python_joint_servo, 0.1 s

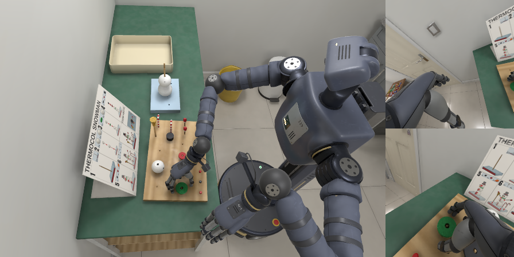R joints 66 15 -90 89 36 -52 83, 548 105 43, -7 37 -93, 98 20 0, 72, tips 15 3 125, 24 90 126, 6 90 125, -10 40 66, -21 39 59. L joints 95 69 -64 124 72 -105 70, 462 316 349, 0 0 -100, -92 -38 0, 96, tips 15 12 123, 21 -106 124, 4 -106 125, -13 -107 122, -28 -104 102. Torso joints 690. Base. Camera 619 469 1090, -12 -53 -84, -99 11 7
right.servo_j([1.154, 0.266, -1.566, 1.554, 0.629, -0.912, 1.457])
right.gripper.move(0.072)
right.move_thumb(0.015, 0.003, 0.125)
right.move_index(0.024, 0.090, 0.126)
right.move_middle(0.006, 0.090, 0.125)
right.move_ring(-0.010, 0.040, 0.066)
right.move_little(-0.021, 0.039, 0.059)
left.servo_j([1.662, 1.196, -1.113, 2.170, 1.263, -1.831, 1.220])
left.gripper.move(0.096)
left.move_thumb(0.015, 0.012, 0.123)
left.move_index(0.021, -0.106, 0.124)
left.move_middle(0.004, -0.106, 0.125)
left.move_ring(-0.013, -0.107, 0.122)
left.move_little(-0.028, -0.104, 0.102)
torso.move(0.690)
base.move(0.000, 0.000, 0.000)

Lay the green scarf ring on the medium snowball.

right.servo_j([1.144, 0.263, -1.568, 1.544, 0.620, -0.903, 1.457])
right.move_ring(-0.010, 0.040, 0.065)
